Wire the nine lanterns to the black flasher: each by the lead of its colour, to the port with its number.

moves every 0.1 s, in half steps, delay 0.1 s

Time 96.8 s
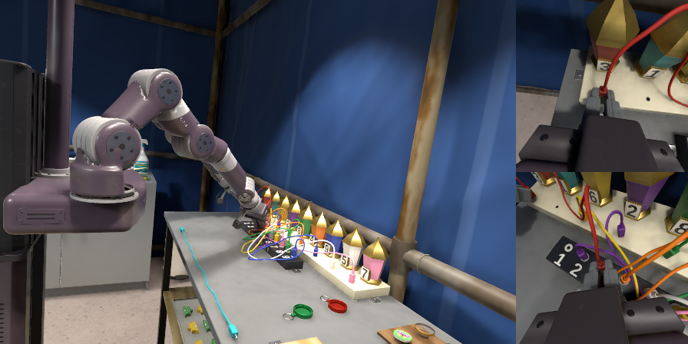C507 R513588539532570564589502454011e460511456 L503589607567568529537503407012e429510548

R497506500 L498504499
R497504500 L498500499
R498502499499500502500
hold
hold
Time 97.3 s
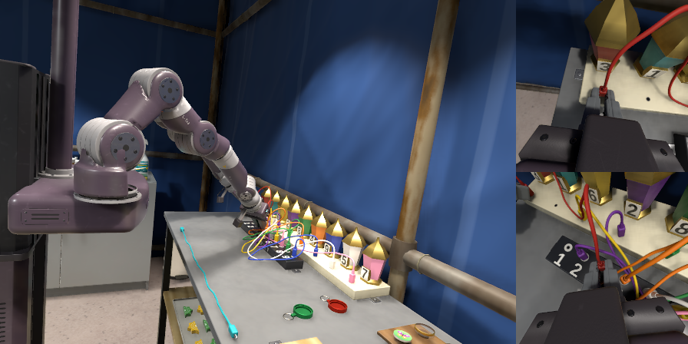C507 R513588539531572563589502454011e460508457 L503589607565571528537503407012e429507548

R497504500500500500511 L497500500500498500511
hold
hold
R500498497
hold
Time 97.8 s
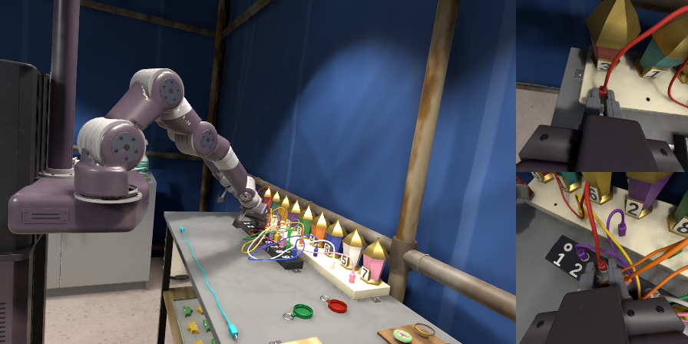C507 R513589539531572562589502454022e460508457 L503589607565571528537502407012e429507548

L498500499502500501500
hold
L498496496
R498482493500498503500 L494482495
R494454488502496504500 L491458493498502499500
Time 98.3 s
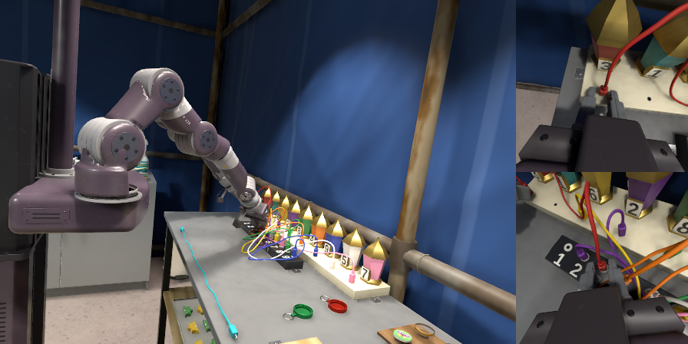C507 R513588539530572563589503454022e460507457 L502588607565571528537503407023e429506547

R491424480501490506500 L485434490497506498500
R485400470495482509500 L477414487496510499500
R484398452488480511500 L472406480493514505500
R483416428482480514500 L467410471493516509500
R485446406473484512500 L460432453490520515500
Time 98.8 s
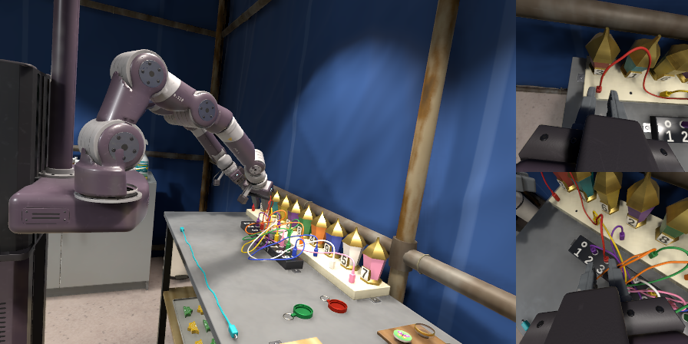C507 R510566531517577562594507466022e459490450 L497569604566572520529500404023e424490546

R487478388466488511500 L453460437489522524500
R488498380463492509500 L447484425488520531500
R487504378459494506500 L447498419490520535500
R487504378459494503500 L447504419493522538500
R487506378458494502500 L447506419496522540500
